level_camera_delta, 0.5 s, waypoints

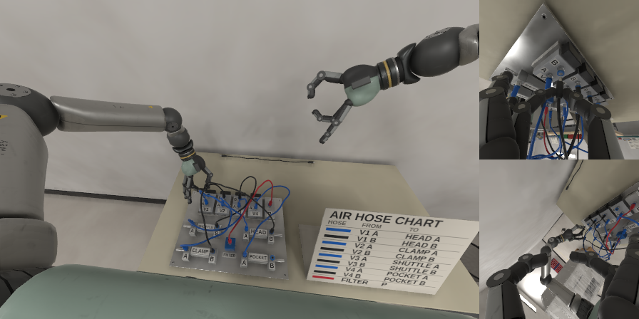R 198 241 407, -74 62 27, 32 68 -66, 30, tips 0 -25 129, 23 102 129, 0 23 131, -23 102 129. L -148 584 347, 30 88 -36, 77 0 64, 6, tips 0 13 145, 23 -79 145, 0 -11 147, -23 -79 145. Base. Head 6 49. Camera 1555, 0 76 65, 100 0 0

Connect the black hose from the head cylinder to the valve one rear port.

R500500499500501500501t500499501i500500500m500500500r500500501 L507511495495500500494t500483492i500500500m500525487r500500500 B500500500 E500499
